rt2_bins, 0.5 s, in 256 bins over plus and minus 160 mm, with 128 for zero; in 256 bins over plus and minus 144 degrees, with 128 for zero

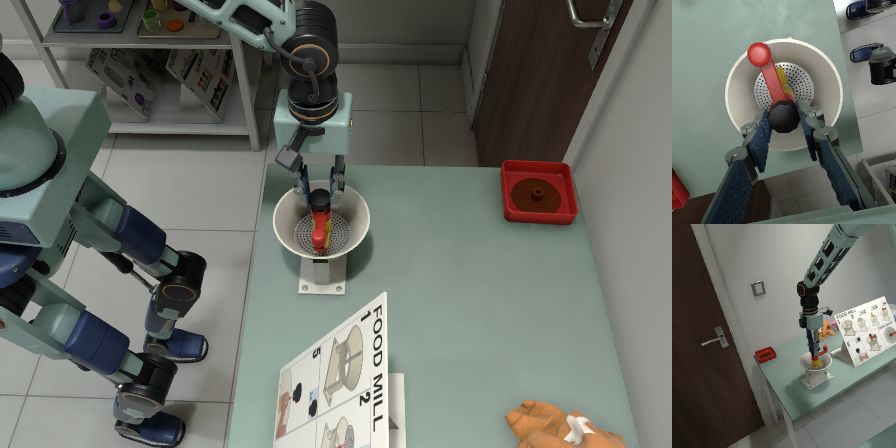R 501 13 184, 0 1 -100, -100 -3 0, 32. Camera 614 -530 888, -9 57 -82, 99 14 -2

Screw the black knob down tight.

0 128 128 127 128 128 102 255
